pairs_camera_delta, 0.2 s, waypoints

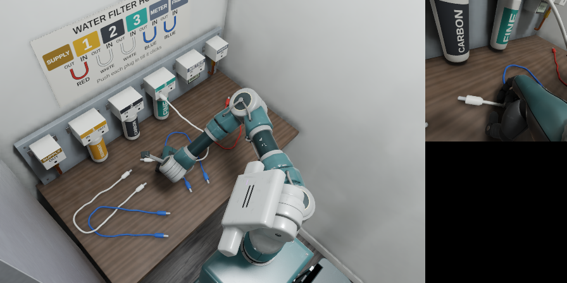R -210 84 1296, -46 42 78, 23 -79 56, 14, tips 18 27 106, 17 68 107, 6 43 73, -10 41 65, -21 39 59. Base. Camera 1916, 9 -55 -83

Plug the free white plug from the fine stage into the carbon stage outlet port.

position x=+0 y=+0 z=+1 grip=+5 thumb thumb_x=-1 thumb_y=-4 thumb_z=+0 index index_x=-1 index_y=+2 index_z=+0 middle middle_x=+0 middle_y=+1 middle_z=+2 ring ring_x=+0 ring_y=-1 ring_z=+2 little little_x=+0 little_y=+0 little_z=+0 | base forward=+0 left=+0 turn_left=+0.0
